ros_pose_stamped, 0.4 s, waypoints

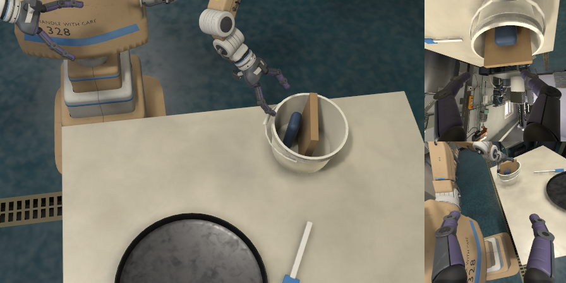R 279 18 463, 2 84 -55, 92 -22 -31, 126, tips 0 -74 146, 0 74 147. L 432 574 264, 46 61 -64, -82 56 -6, 94, tips 0 56 146, 0 -55 146. Camera 1212 210 1529, -46 10 -88, 14 99 4
right_pose: {position: {x: 0.2794, y: 0.0185, z: 0.4627}, orientation: {x: -0.734, y: -0.485, z: -0.270, w: 0.390}}
right_gripper: {position: 0.1261}
right_thumb: {thumb_x: 0.0000, thumb_y: -0.0744, thumb_z: 0.1461}
right_index: {index_x: 0.0000, index_y: 0.0736, index_z: 0.1467}
left_pose: {position: {x: 0.4319, y: 0.5740, z: 0.2640}, orientation: {x: -0.433, y: 0.795, z: 0.176, w: 0.387}}
left_gripper: {position: 0.0941}
left_thumb: {thumb_x: 0.0000, thumb_y: 0.0559, thumb_z: 0.1459}
left_index: {index_x: 0.0000, index_y: -0.0548, index_z: 0.1462}

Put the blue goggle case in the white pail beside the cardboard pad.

right_pose: {position: {x: 0.2800, y: 0.0185, z: 0.4626}, orientation: {x: -0.734, y: -0.485, z: -0.271, w: 0.390}}
left_pose: {position: {x: 0.4315, y: 0.5693, z: 0.2704}, orientation: {x: -0.433, y: 0.796, z: 0.174, w: 0.386}}
left_gripper: {position: 0.0947}
left_thumb: {thumb_x: 0.0000, thumb_y: 0.0565, thumb_z: 0.1458}
left_index: {index_x: 0.0000, index_y: -0.0559, index_z: 0.1461}
